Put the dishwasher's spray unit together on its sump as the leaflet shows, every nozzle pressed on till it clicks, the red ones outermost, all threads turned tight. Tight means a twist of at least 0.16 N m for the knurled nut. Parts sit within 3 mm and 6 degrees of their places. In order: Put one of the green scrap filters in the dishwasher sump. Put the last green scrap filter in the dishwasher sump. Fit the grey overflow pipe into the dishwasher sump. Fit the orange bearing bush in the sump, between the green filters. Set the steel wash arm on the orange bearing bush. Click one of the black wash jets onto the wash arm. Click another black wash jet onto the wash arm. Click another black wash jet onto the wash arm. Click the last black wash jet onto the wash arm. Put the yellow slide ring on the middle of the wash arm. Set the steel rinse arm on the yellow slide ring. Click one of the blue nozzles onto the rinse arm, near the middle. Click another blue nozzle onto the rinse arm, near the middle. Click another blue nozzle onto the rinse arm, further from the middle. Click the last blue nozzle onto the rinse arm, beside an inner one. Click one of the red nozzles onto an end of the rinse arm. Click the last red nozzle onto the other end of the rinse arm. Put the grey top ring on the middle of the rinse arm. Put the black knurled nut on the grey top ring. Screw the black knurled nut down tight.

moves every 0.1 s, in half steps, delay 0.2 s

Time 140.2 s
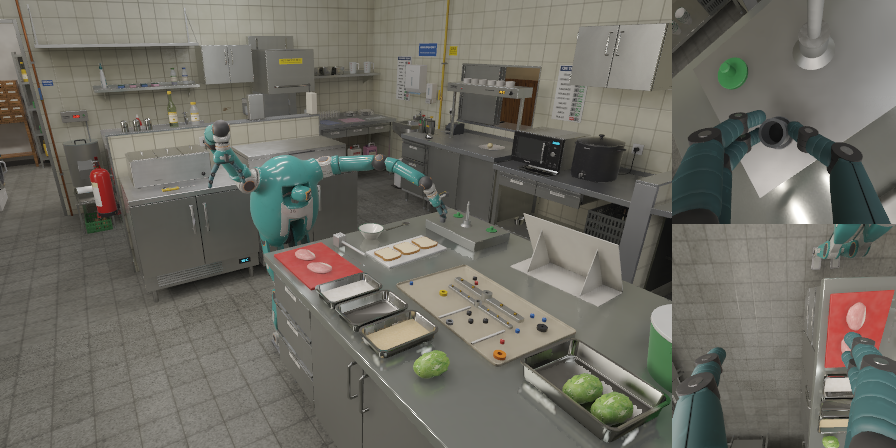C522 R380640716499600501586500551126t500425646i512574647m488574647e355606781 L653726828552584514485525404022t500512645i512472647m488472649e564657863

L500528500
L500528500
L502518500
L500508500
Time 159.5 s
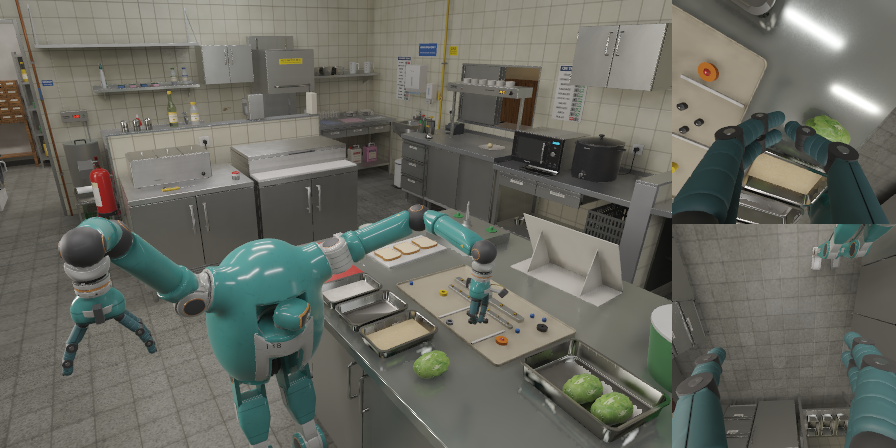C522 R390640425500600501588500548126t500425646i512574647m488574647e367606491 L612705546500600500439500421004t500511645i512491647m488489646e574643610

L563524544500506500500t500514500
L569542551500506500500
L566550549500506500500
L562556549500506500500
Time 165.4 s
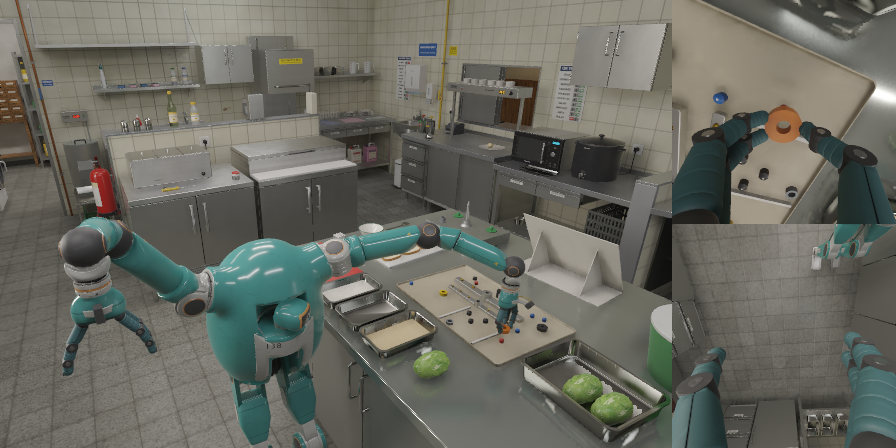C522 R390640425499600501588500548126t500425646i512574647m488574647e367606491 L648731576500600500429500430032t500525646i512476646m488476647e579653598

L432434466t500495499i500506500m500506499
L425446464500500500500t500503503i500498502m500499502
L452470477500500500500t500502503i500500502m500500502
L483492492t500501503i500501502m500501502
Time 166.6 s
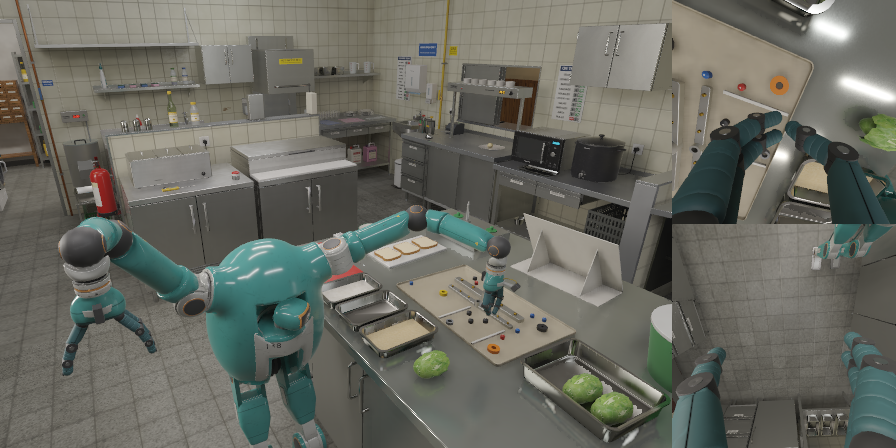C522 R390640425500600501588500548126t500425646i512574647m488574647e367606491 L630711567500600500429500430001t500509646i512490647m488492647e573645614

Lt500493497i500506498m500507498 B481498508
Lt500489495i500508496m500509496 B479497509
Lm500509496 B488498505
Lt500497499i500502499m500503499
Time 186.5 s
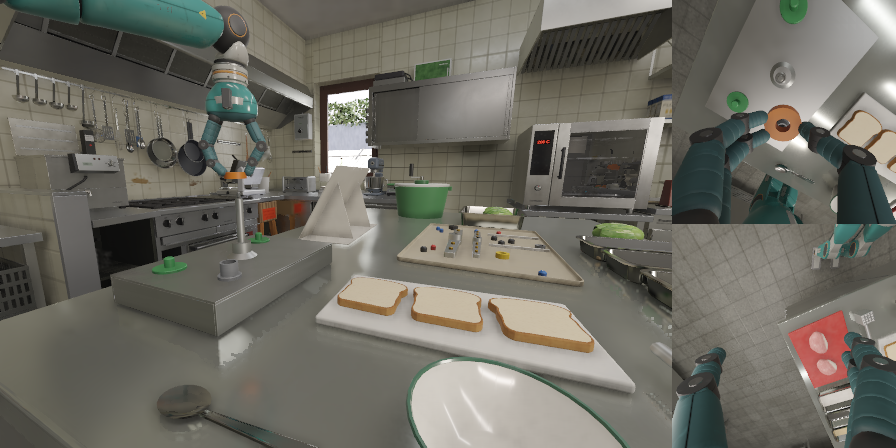C510 R629447197499600499429500570126t500425646i512574647m488574647e573414155 L449498384498600502599502513032t500525645i512474646m488477646e408448324

L494526514t500491497i500510497m500505499
Lt500493498i500509498m500504499
L500502500502500500500
hold
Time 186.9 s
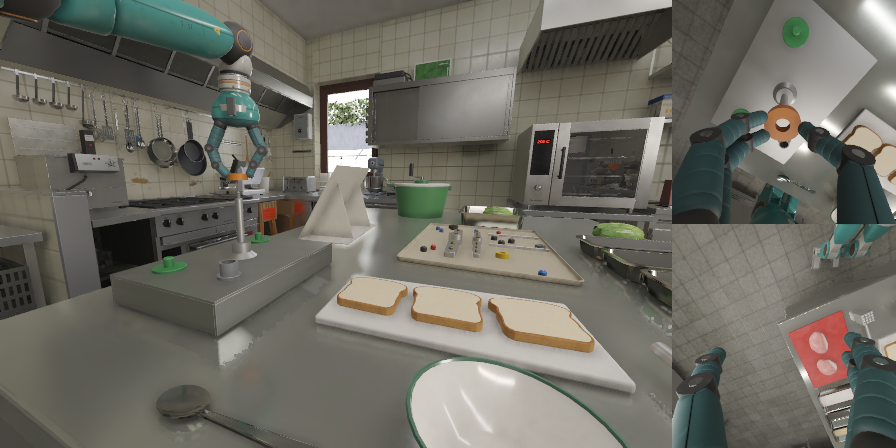C510 R629447197499600499429500570126t500425646i512574647m488574647e573414155 L445499395496600503599504513031t500524646i512474646m488477646e415449327

L500500500
L500502500
L498520502500500498500
L494540504
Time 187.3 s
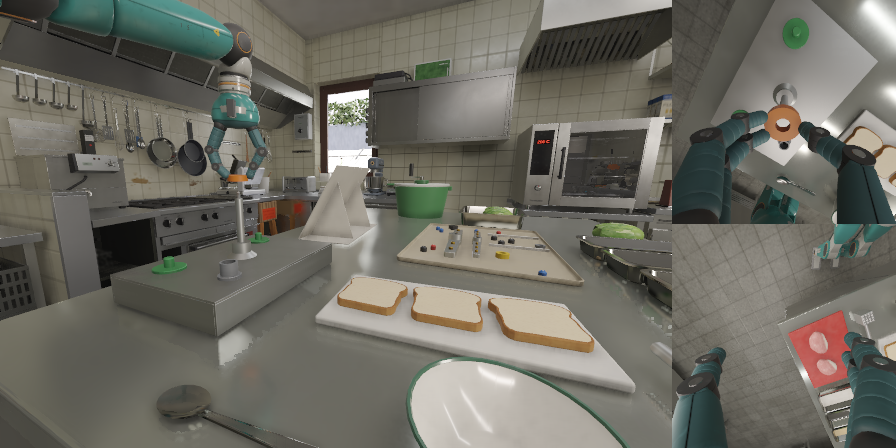C510 R629447197499600499429500570126t500425646i512574647m488574647e573414155 L445499395496600504599504513032t500525646i512474646m488477646e414449327

L494536504500500498500
L498520502
L502512500
L502510498
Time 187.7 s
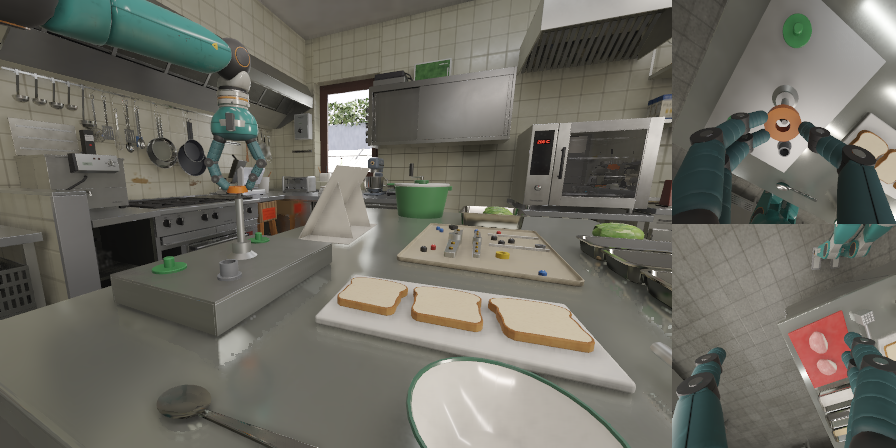C510 R629447197499600499429500570126t500425646i512574647m488574647e573414155 L445505396497600504599503513032t500525646i512474646m488477646e413450327

L500510500
L500512500
L500512500
L500512500
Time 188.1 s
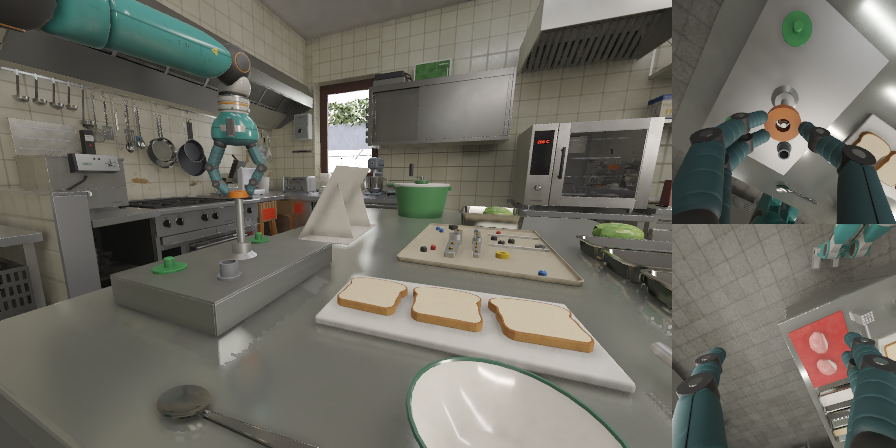C510 R629447197499600499429500570126t500425646i512574647m488574647e573414155 L445508396497600504599502513032t500525646i512474646m488477646e413451327

hold
hold
hold
L500518502
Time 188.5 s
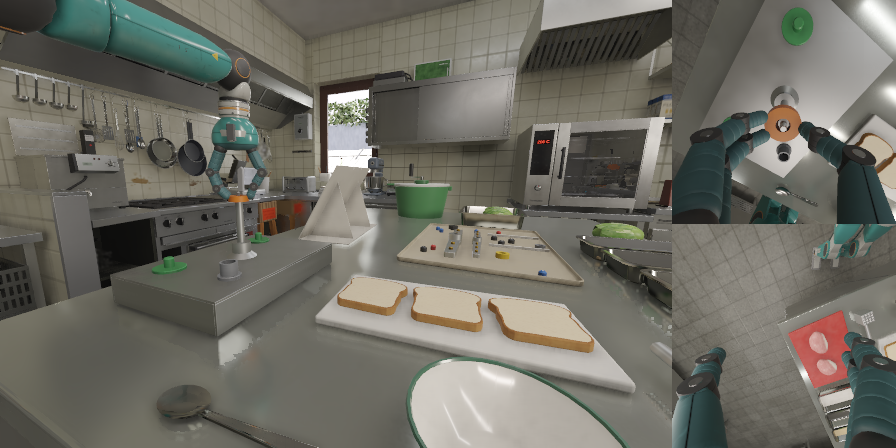C510 R629447197499600499429500570126t500425646i512574647m488574647e573414155 L445510396497600504599502513032t500525646i512474646m488477646e412451327

L500538502
L500546502
L498546500
L498546500e502504504
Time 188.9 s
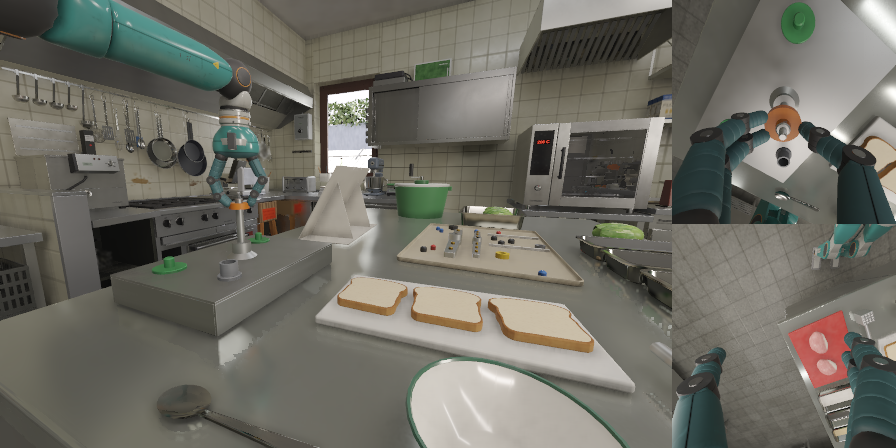C510 R629447197499600499429500570126t500425646i512574647m488574647e573414155 L445515396497600504599502513032t500525646i512475646m488477646e412452327

L498546502t500492498i500508498m500503499
L500544502t500491498
L500544502t500490497i500509497m500504499
L500532502t500489497i500510497m500505499
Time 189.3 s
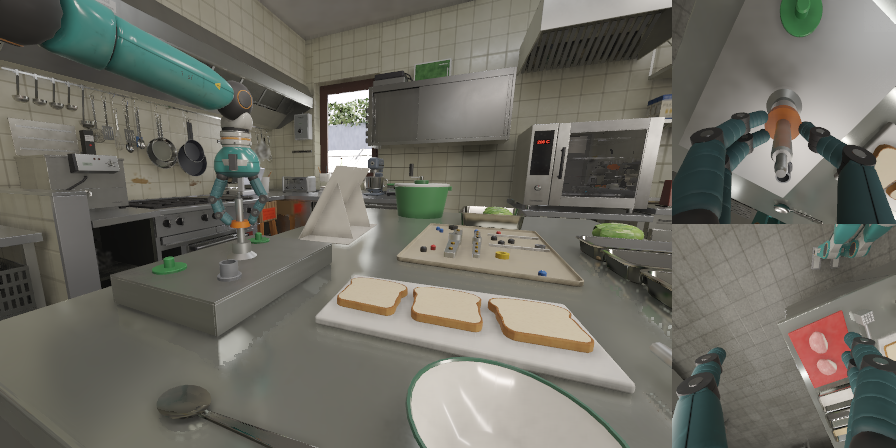C510 R629447196499600499429500570126t500425646i512574647m488574647e573414155 L445525396497600504599502513032t500525646i512475646m488477646e413454328

L500520502m500506499
hold
hold
hold
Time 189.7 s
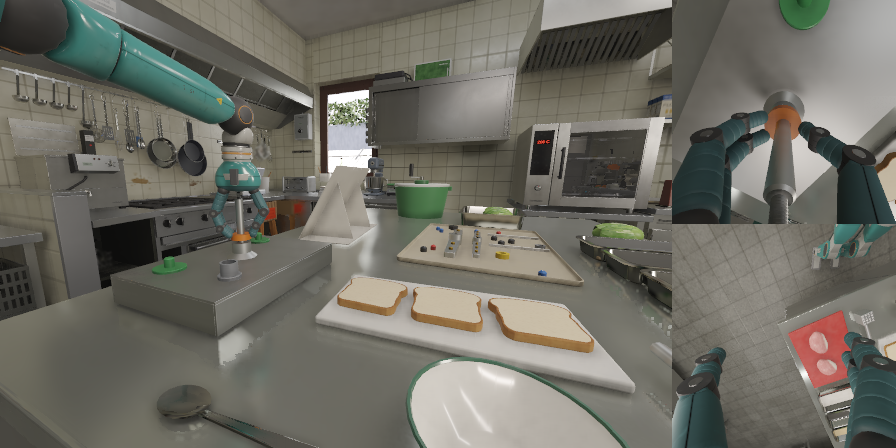C510 R629447197499600499429500570126t500425646i512574647m488574647e573414155 L445531396497600504599502514031t500525646i512475646m488477646e413456329

Lt500494499i500505499m500503500
Lt500501500i500501500m500501500
Lt500502500i500498500m500498500
L500500502t500503500i500497500m500497500
Lt500503500i500496500m500496500
L500500500t500508500i500492500m500491500
Lt500508500m500491500
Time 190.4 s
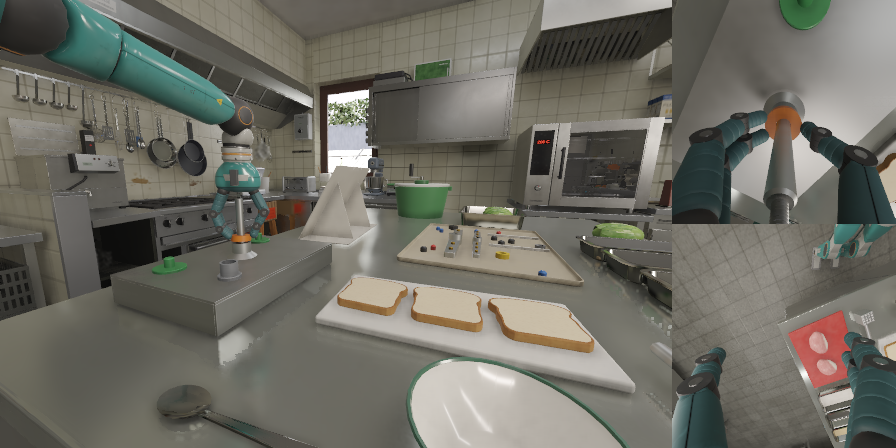C510 R629447197499600499429500570126t500425646i512574647m488574647e573414155 L444531396497600504599502514036t500527646i512473646m488475647e413456329

hold
Li500498500
hold
hold
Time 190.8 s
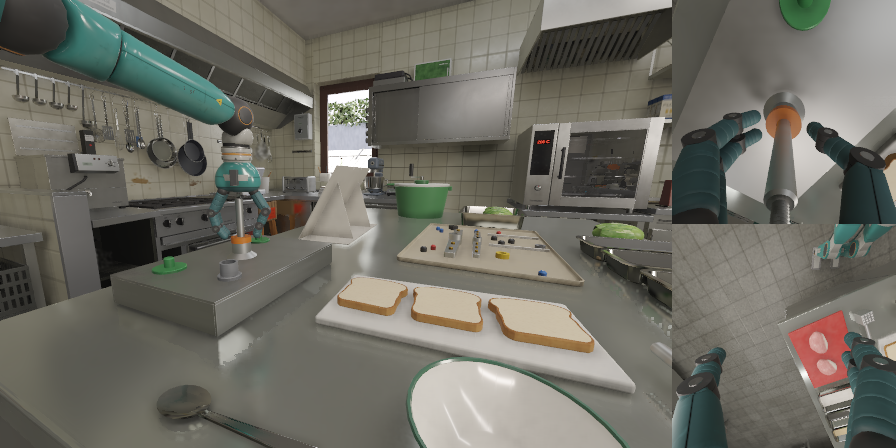C510 R629447197499600499429500570126t500425646i512574647m488574647e573414155 L444531396497600504599502513051t500535646i512466646m488467647e413456329

hold
L500490500i500499500m500499500
L500478500
L500462500
L500448500
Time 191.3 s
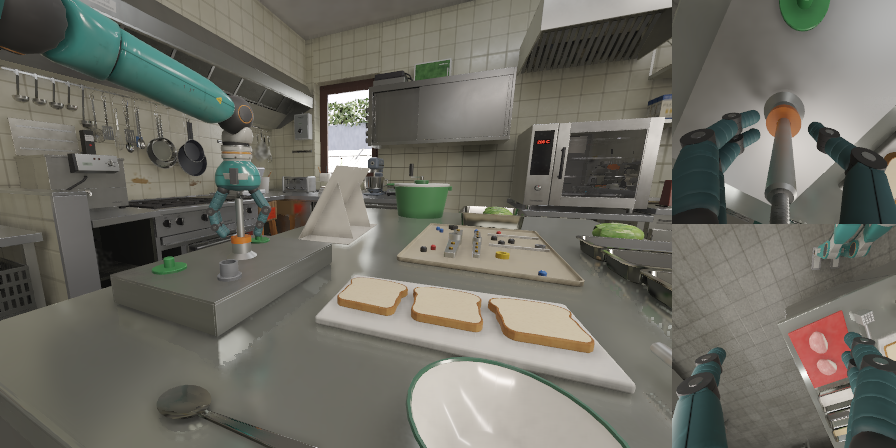C510 R629447197499600499429500570126t500425646i512574647m488574647e573414155 L444529396497600504599502513053t500536646i512466646m488466647e413456329

L498434500
L498426498
L500424498
L500424500
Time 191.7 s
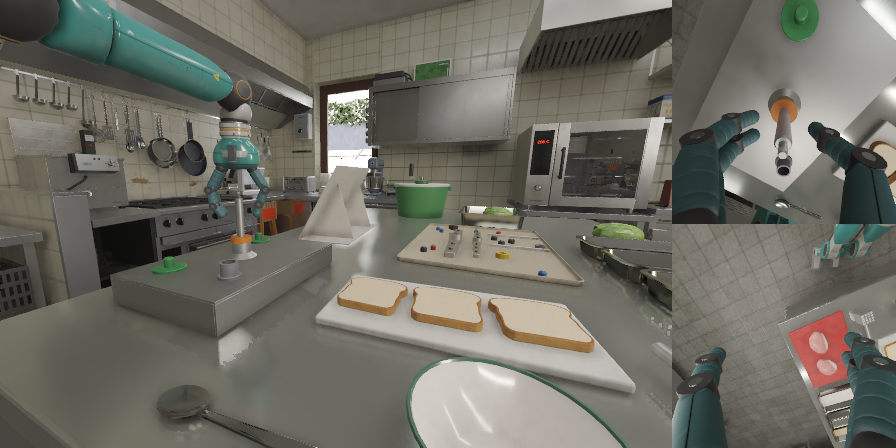C510 R629447197499600499429500570126t500425646i512574647m488574647e573414155 L444517396497600505599502513053t500536646i512465646m488465647e412453328

L500422500
L500428500
L500456500
hold
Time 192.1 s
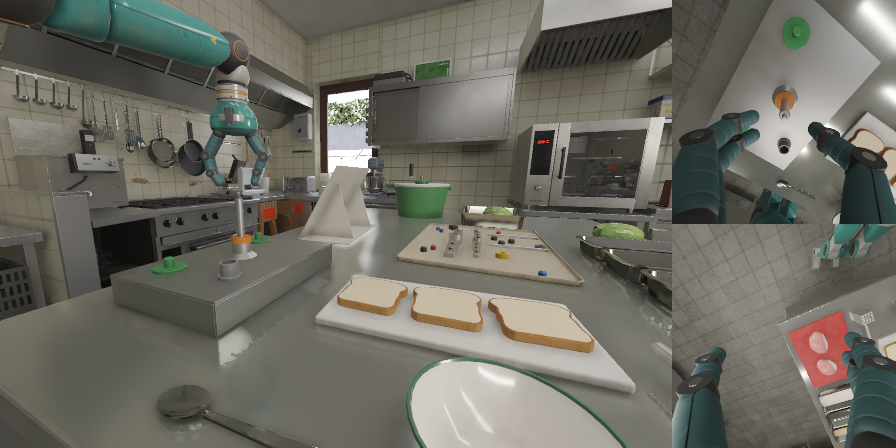C510 R629447197499600499429500570126t500425646i512574647m488574647e573414155 L445500396498600504599502513053t500536646i512465646m488465647e413450327

L500500500
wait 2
B500499500
B501497500
B502495499
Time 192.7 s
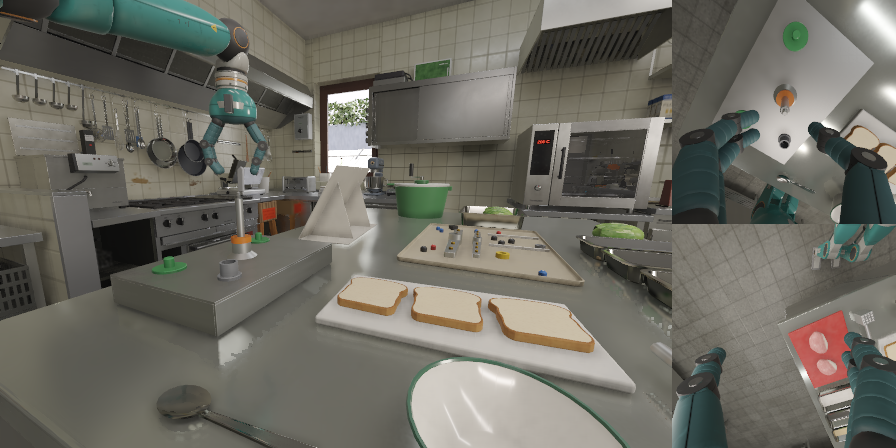C510 R629447197499600499429500570126t500425646i512574647m488574647e573414155 L445497396497600504599502513053t500536646i512465646m488465647e414449327

B503493499
B503490498
B503488498
B504487498
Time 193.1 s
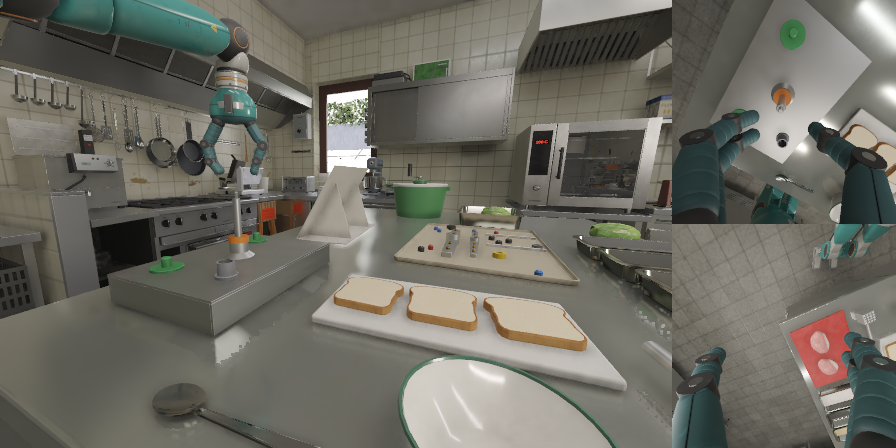C510 R629447197499600499430500571126t500425646i512574647m488574647e572413156 L447496399497600504599502512053t500536646i512465646m488465647e416448330

B505485498
B506483497
B507481497
B507479497
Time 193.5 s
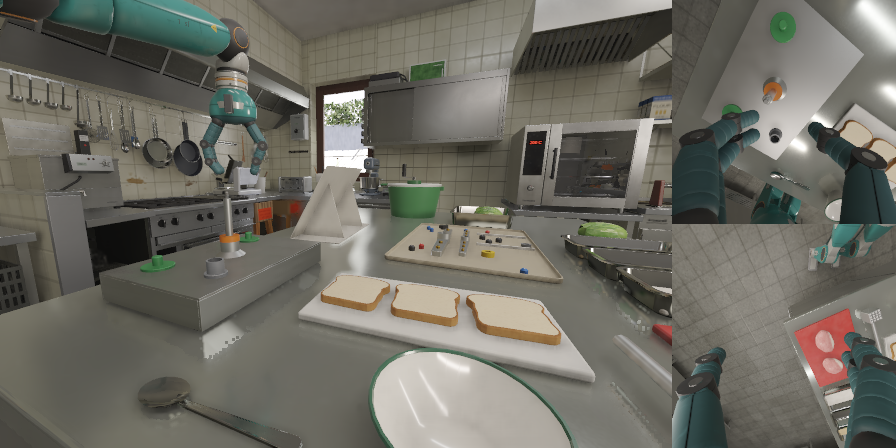C510 R631448190499600499429500571126t500425646i512574647m488574647e575415149 L448498391497600504599502512053t500536646i512465646m488465647e418450322

B507477497
B508476496
B509474496
B509472496
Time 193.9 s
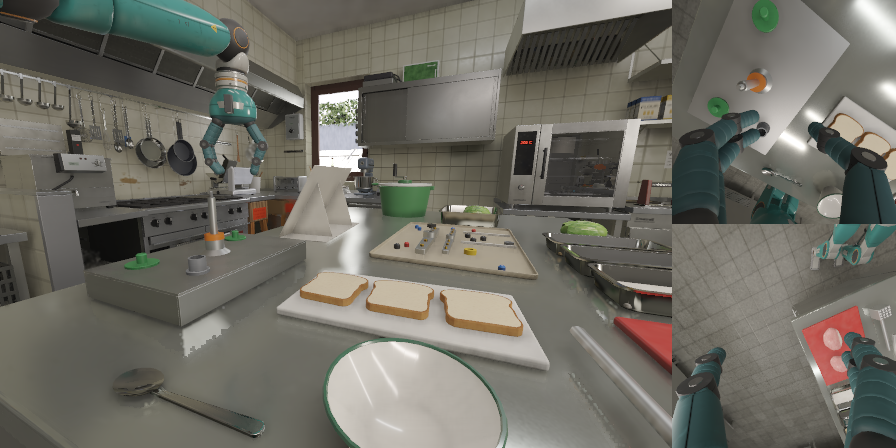C510 R629446194499600499430500571126t500425646i512574647m488574647e574413152 L447496396497600504599502512053t500536646i512465646m488465647e418448326

B510471496
B510470495
B510468495
B511466495
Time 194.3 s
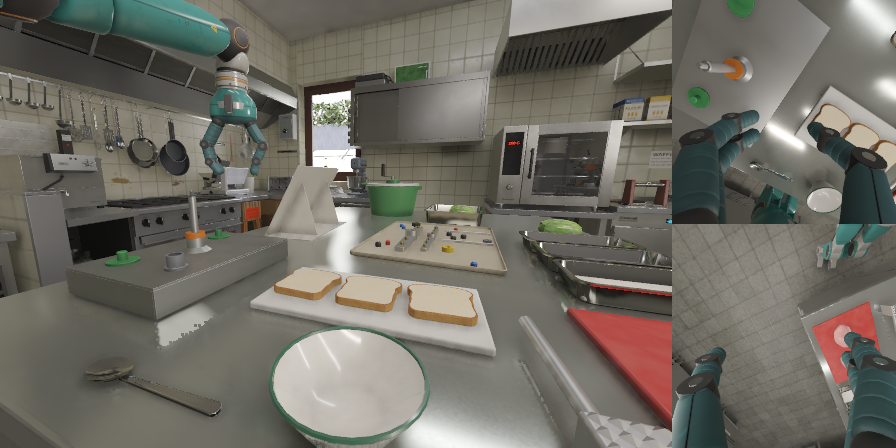C511 R634450195499600499429500571126t500425646i512574647m488574647e578417154 L452500396497600504599502512053t500536646i512465646m488465647e421452327

B512465495
B512465494
B512464494
B512463494
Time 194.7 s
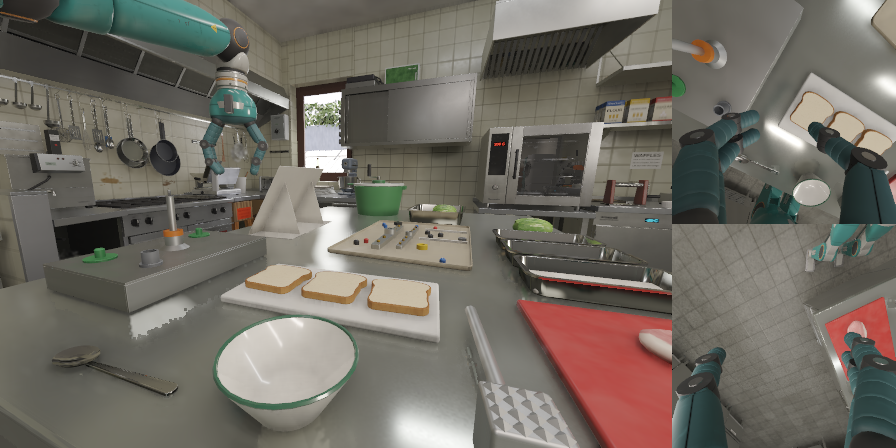C510 R634446191499600499429500571126t500425646i512574647m488574647e578412149 L451496391497600504599502513053t500536646i512465646m488465647e420447322

B512462494
B513461494
B513460494
B513460494
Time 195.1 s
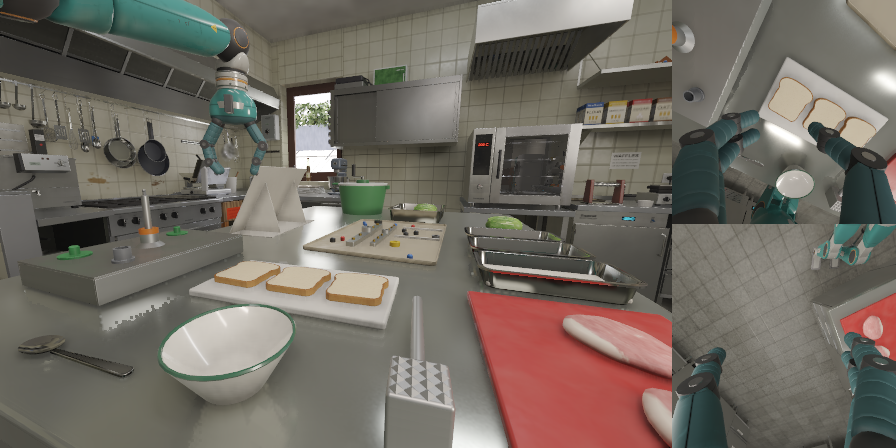C510 R632445195499600499429500570126t500425646i512574647m488574647e576412153 L449495395497600504599502513053t500536646i512465646m488465647e418447326

B513460494
B513459494
B514459494
B514459494
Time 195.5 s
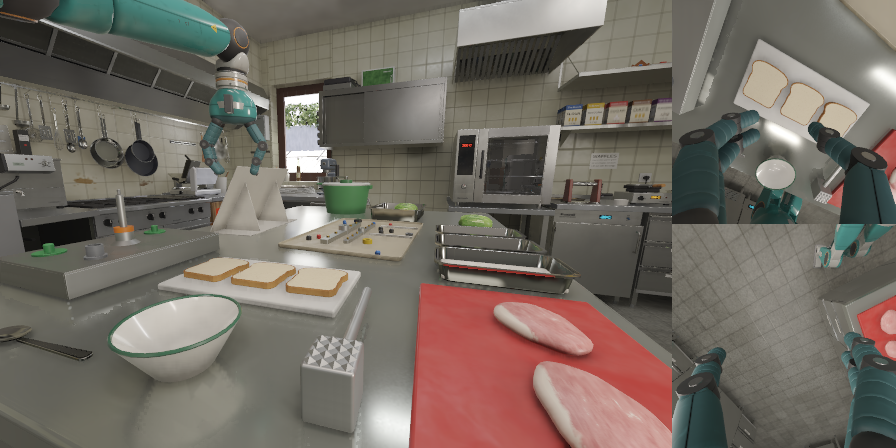C510 R637446190499600499430500571126t500425646i512574647m488574647e580412149 L455496392497600504599502512053t500536646i512465646m488465647e424447323

B513459494
B513459494
B513460494
B513460494
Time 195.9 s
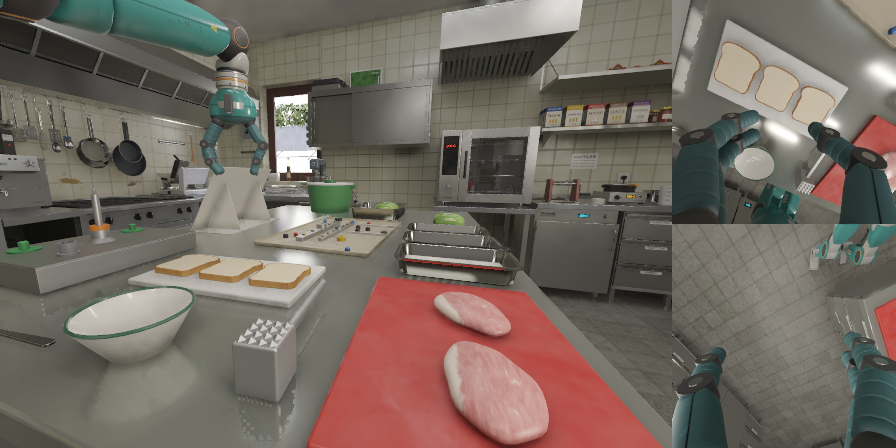C510 R633448195499600499429500571126t500425646i512574647m488574647e578415153 L450498396497600504599502513053t500536646i512465646m488465647e421450327

B513460493
B513461494
B513462494
B512462494
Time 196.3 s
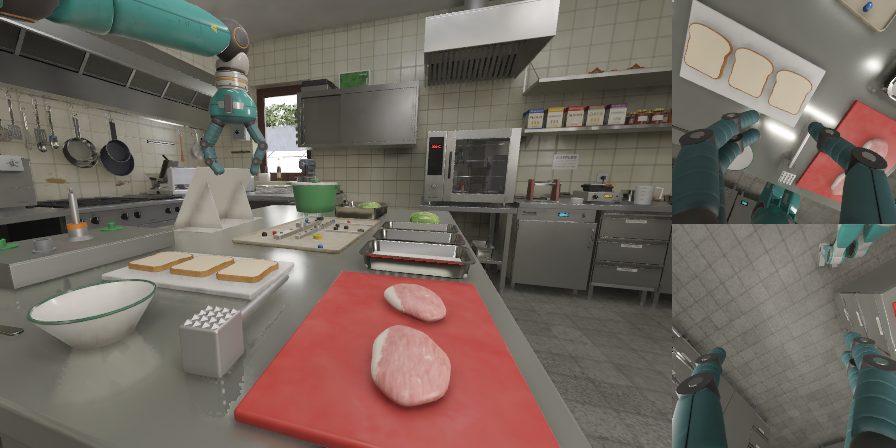C510 R631448193499600499430500571126t500425646i512574647m488574647e574415152 L450498396497600504599502512053t500536646i512465646m488465647e419450327

B512463494
B512465495
B512466495
B511467495
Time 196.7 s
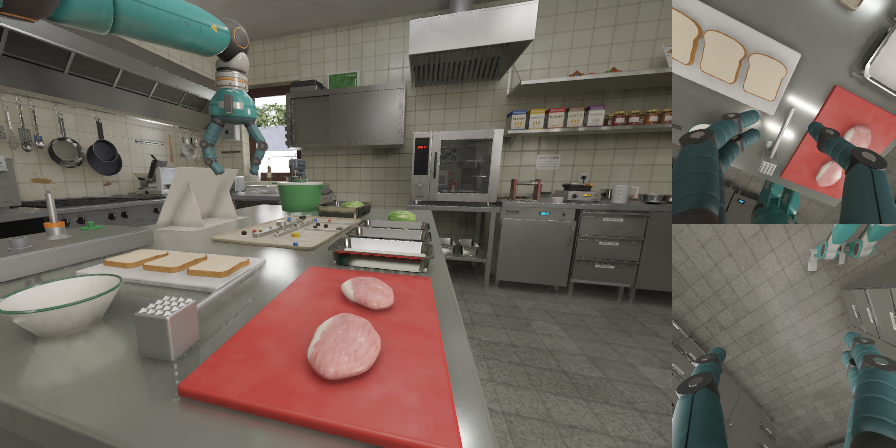C510 R630449195499600499429500571126t500425646i512574647m488574647e573415154 L447498396497600504599502513053t500536646i512465646m488465647e416450327

B510467495
B510469495
B510471495
B509472496
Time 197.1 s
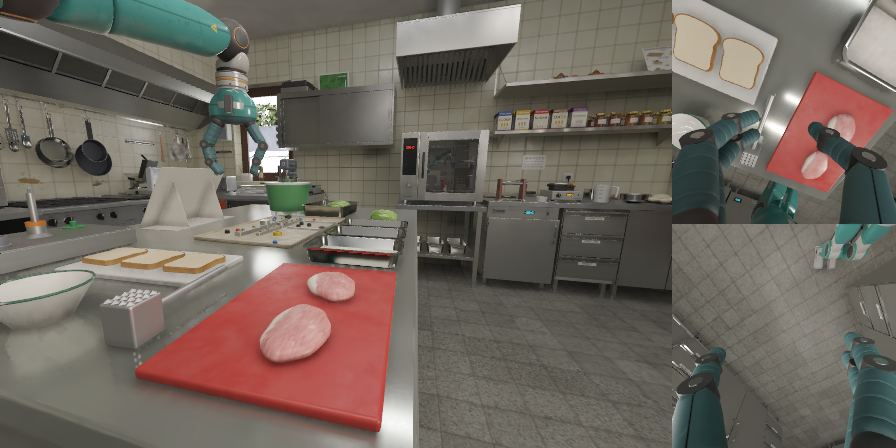C510 R630447194499600499430500571126t500425646i512574647m488574647e574414153 L449497396497600504599502512053t500536646i512465646m488465647e417449327

L498502502 B509473496
B508475496
B508477497
B507479497
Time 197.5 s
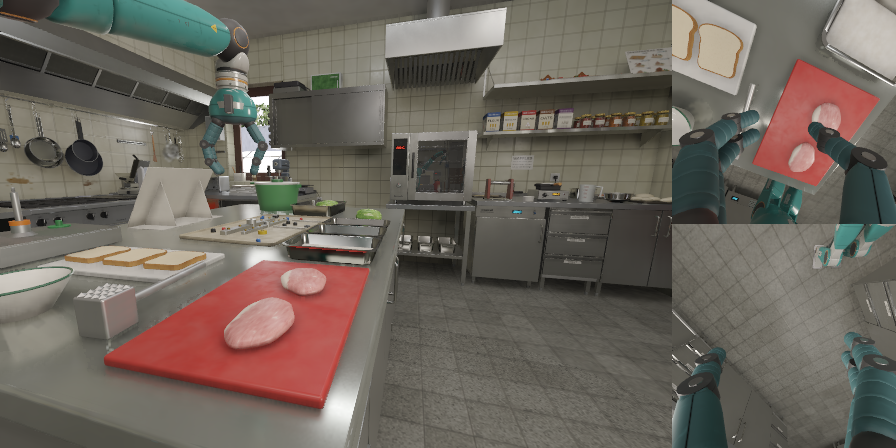C510 R632447195499600499429500571126t500425646i512574647m488574647e575413154 L449496396497600504599502513053t500536646i512465646m488465647e418448327

B506481497
B505483497
B505485498
B505487498
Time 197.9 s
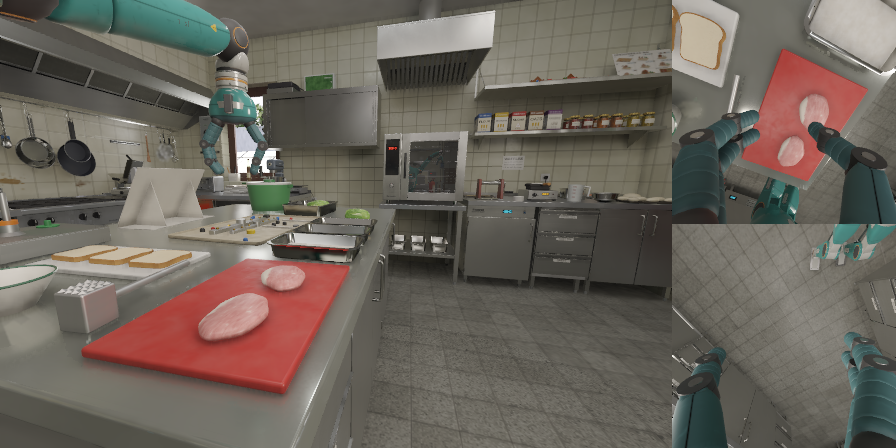C510 R633448195499600499429500571126t500425646i512574647m488574647e577415154 L450498396497600504599502513053t500536646i512465646m488465647e419450327

B504488498
B503490498
B502493499
B502495499
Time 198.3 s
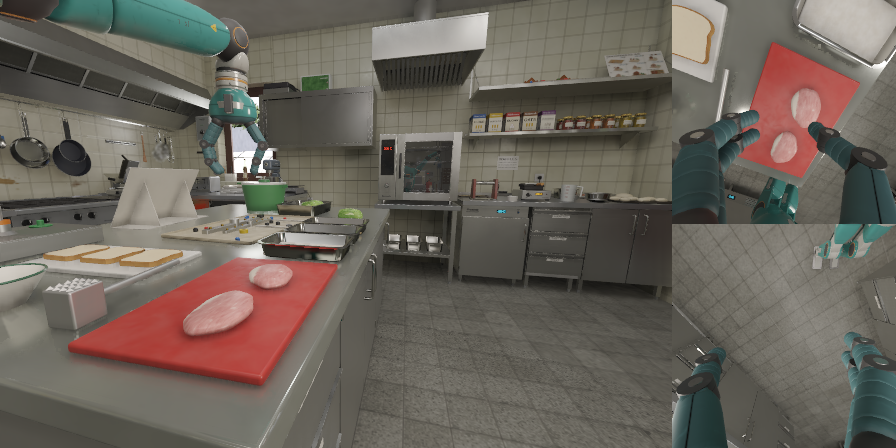C510 R629449191499600499431500572126t500425646i512574647m488574647e572416150 L450499395497600504599502511053t500536646i512465646m488465647e417451326

B501497500
hold
B502500501
B506499502
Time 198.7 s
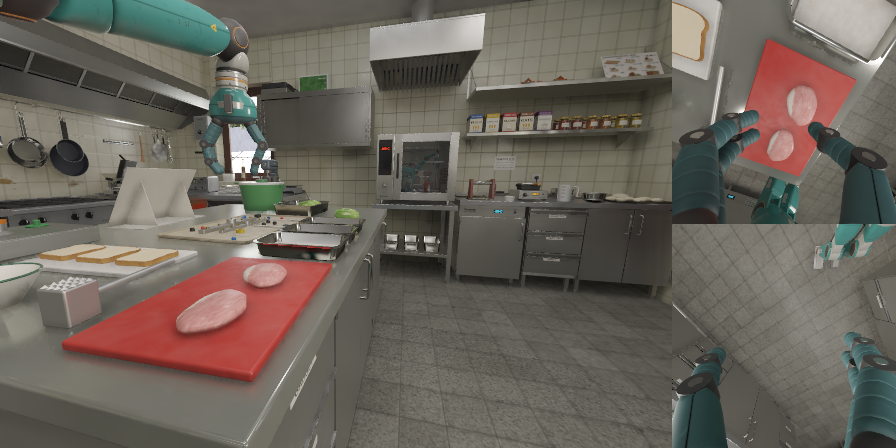C510 R627448198499600499429500571126t500425646i512574647m488574647e570414156 L443498398497600504599502513053t500536646i512465646m488465647e413449329

B511499504
B515499506
B518499508
B522499510
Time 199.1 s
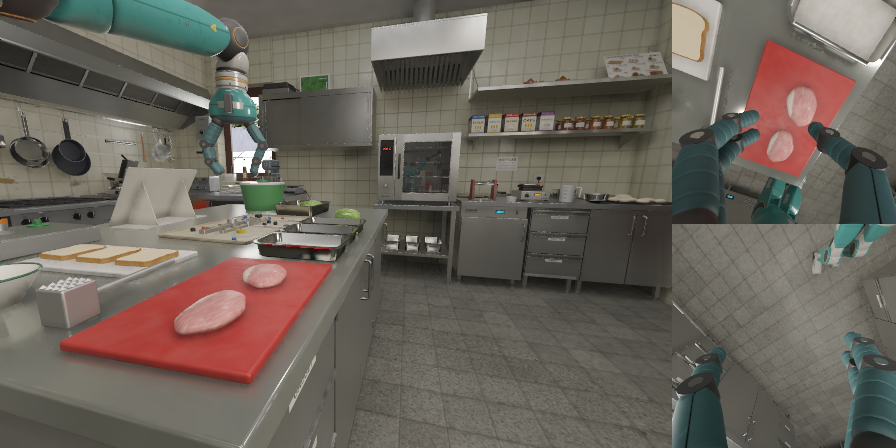C510 R630446194500600499429500571126t500425646i512574647m488574647e575412154 L448495395497600504599502512053t500536646i512465646m488465647e418447327

B526499512
B529498513
B533498515
B537498516
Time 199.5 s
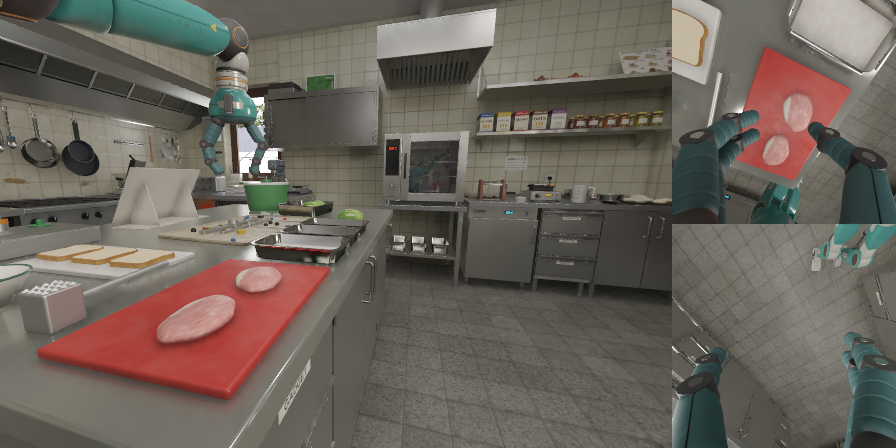C509 R625446194499600499429500571126t500425646i512574647m488574647e569412154 L442495395497600505599502512053t500536646i512465646m488465647e411447327

B540498518
B543498519
B547498521
B550498522
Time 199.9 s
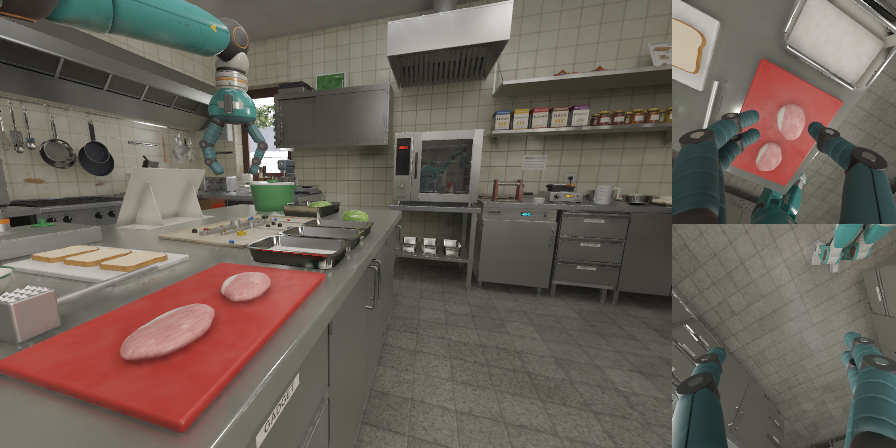C510 R635449199499600499429500570126t500425646i512574647m488574647e579415157 L449499398497600504599502514053t500536646i512465646m488465647e419450329

B553498523
B556497525
B559497526
B561498527
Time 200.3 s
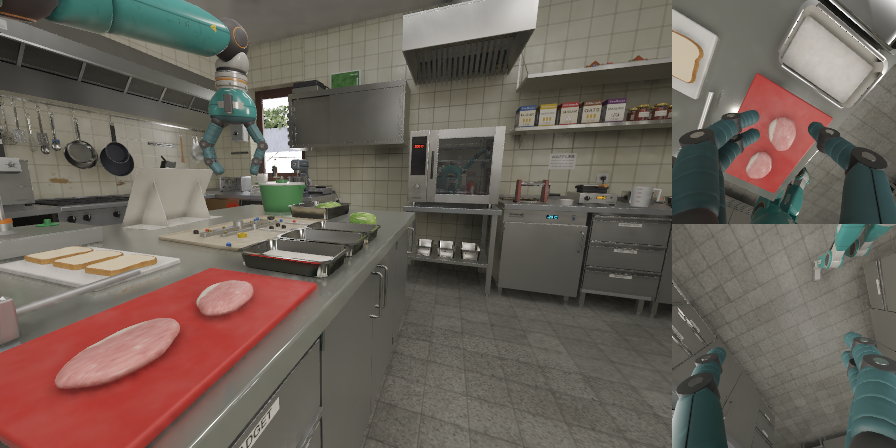C510 R633447200499600499429500570126t500425646i512574647m488574647e577414158 L449497400497600504599502513053t500536646i512465646m488465647e418449331

B563498528
B565497529
B567497530
B569498531
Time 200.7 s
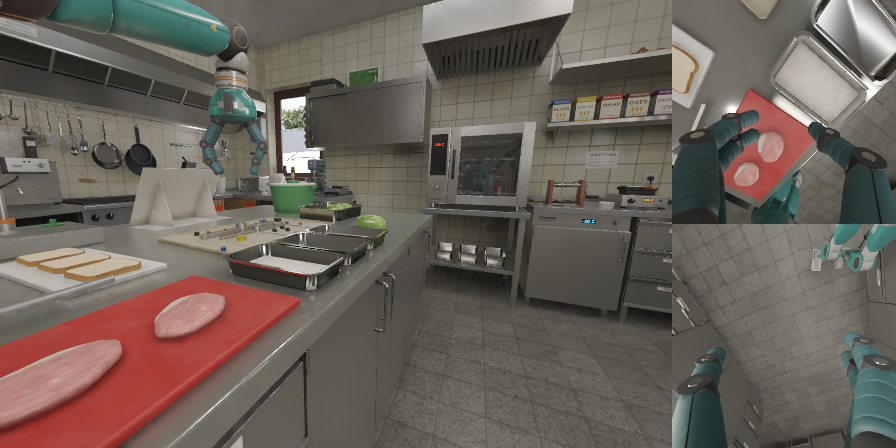C510 R636446201499600499429500570126t500425646i512574647m488574647e580413159 L451496400497600504599502514053t500536646i512465646m488465647e421448331

B571498531
B573497532
B574497533
B574497533
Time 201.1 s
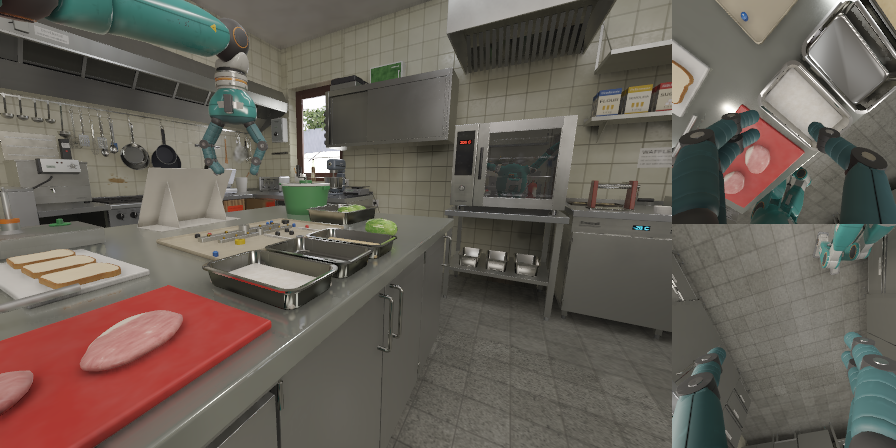C510 R631448198499600499429500571126t500425646i512574647m488574647e574414158 L448497400497600505599502512053t500536646i512465646m488465647e417449331

B575497533
B576498533
B576498534
B576497534
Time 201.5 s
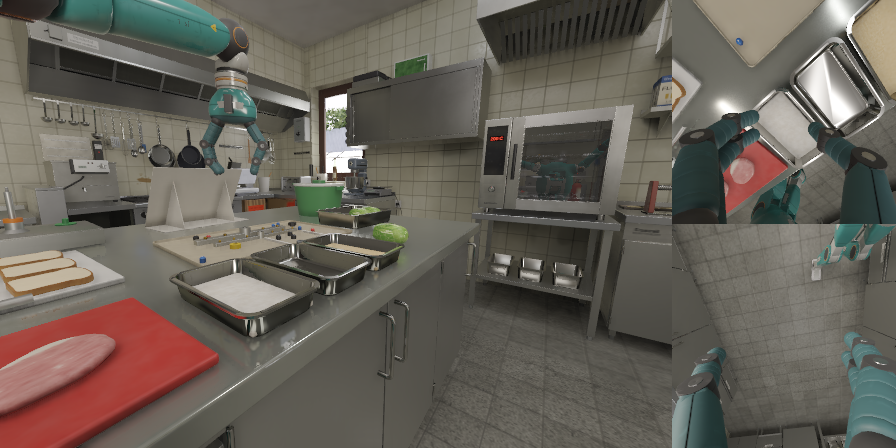C510 R632449201499600499428500569126t500425646i512574647m488574647e577415159 L446498398497600504599502514053t500536646i512465646m488465647e416450329

B576497534
B576497533
B576497533
B575498533
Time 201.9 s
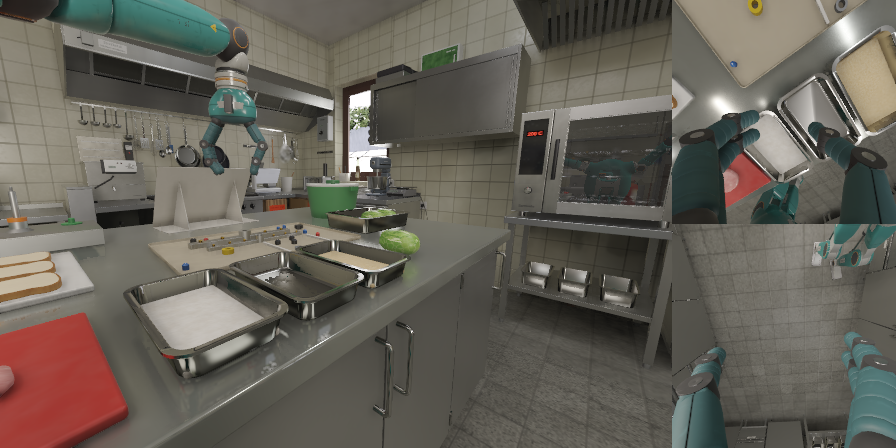C510 R633443196499600499429500570126t500425646i512574647m488574647e577409155 L450492397497600504599502513053t500536646i512465646m488465647e419444328

B574498533
B573498533
B572497532
B570497531
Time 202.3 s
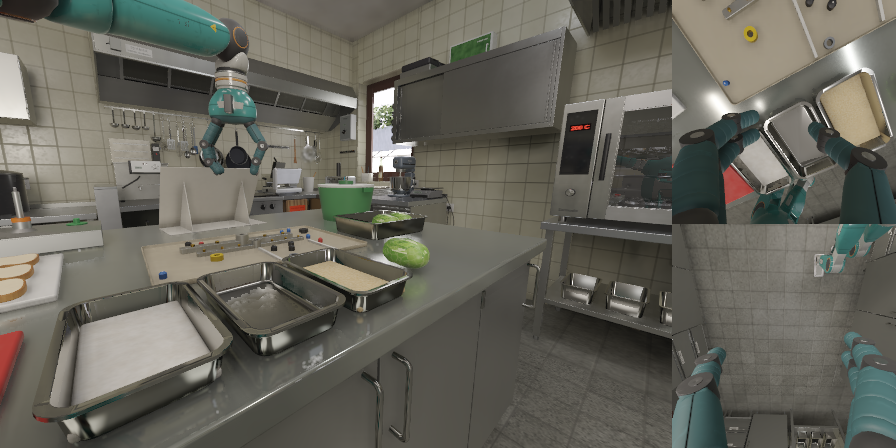C509 R633446199499600499429500570126t500425646i512574647m488574647e576412157 L448496398497600504599502514053t500536646i512465646m488465647e417447329

B568497530
B566498530
B564498529
B562497527
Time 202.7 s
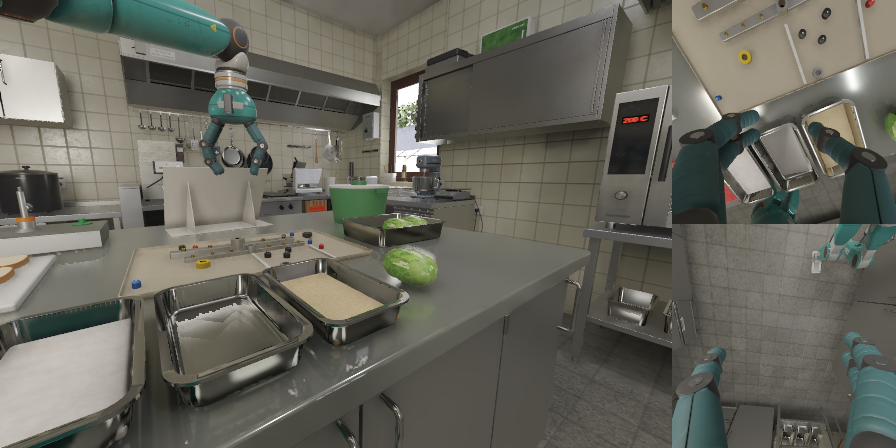C510 R633449200499600499429500570126t500425646i512574647m488574647e576415158 L449499400497600504599502513053t500536646i512465646m488465647e418450331

B560497526
B558497525
B554498524
B551498523
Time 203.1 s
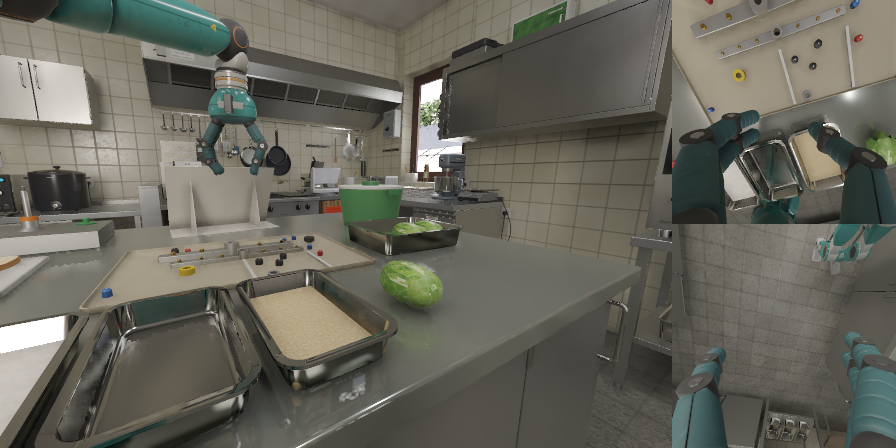C509 R634446199499600499429500570126t500425646i512574647m488574647e578413157 L449496398497600504599502514053t500536646i512465646m488465647e418448329

B548498522
B546498520
B542498518
B539498517
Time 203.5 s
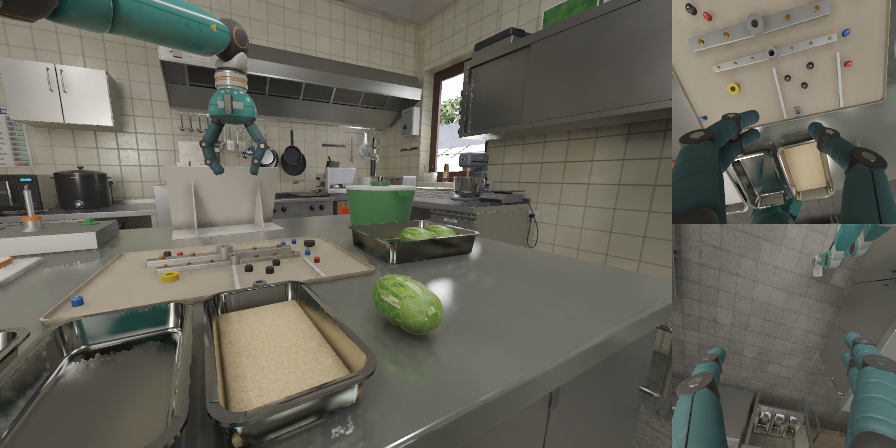C510 R634449199499600499428500570126t500425646i512574647m488574647e578415157 L448498397497600504599502514053t500536646i512465646m488465647e418450327

B535498516
B531498514
B527498512
B524499511
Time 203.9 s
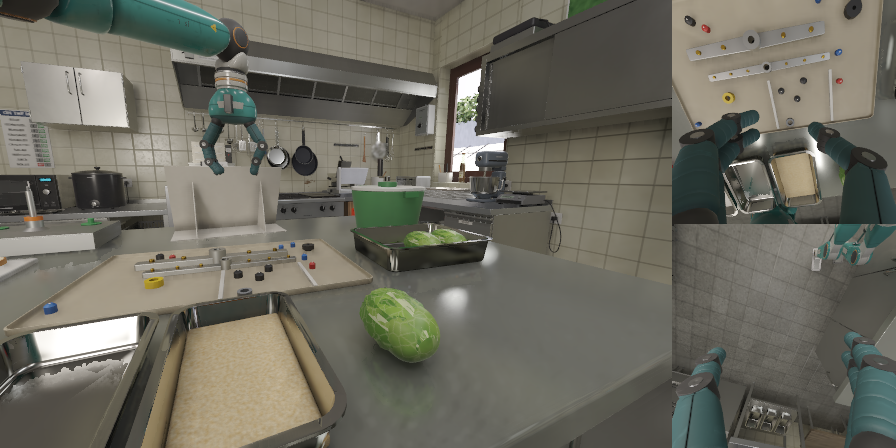C510 R629447194499600499429500571126t500425646i512574647m488574647e574413154 L446497395497600504599502512053t500536646i512465646m488465647e416448327

B520499509
B516499507
B512499505
B508500504
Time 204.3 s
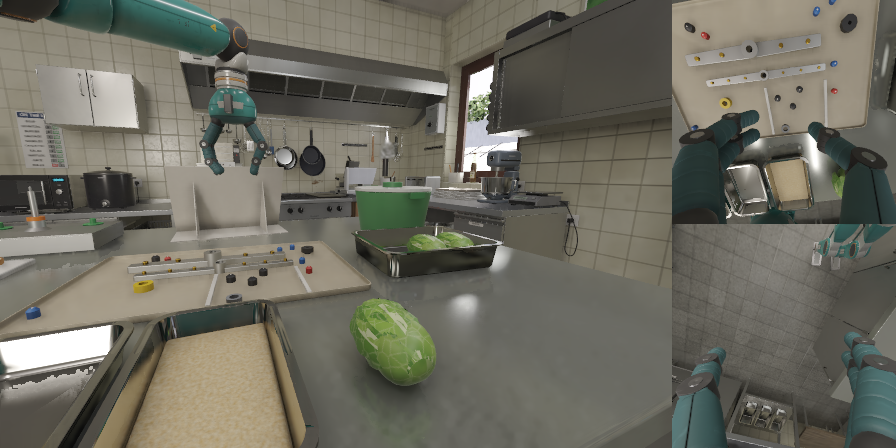C510 R633448198499600499429500570126t500425646i512574647m488574647e576414156 L448497397497600504599502513053t500536646i512465646m488465647e418449328

B504500502
hold
hold
hold
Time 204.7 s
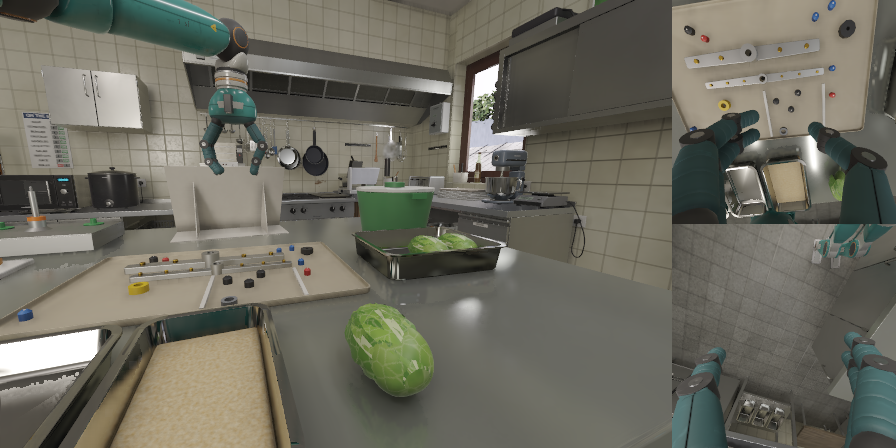C510 R629448197499600499430500571126t500425646i512574647m488574647e572414156 L448497399497600504599502512053t500536646i512465646m488465647e416449331

hold
hold
B501501500
B509504499
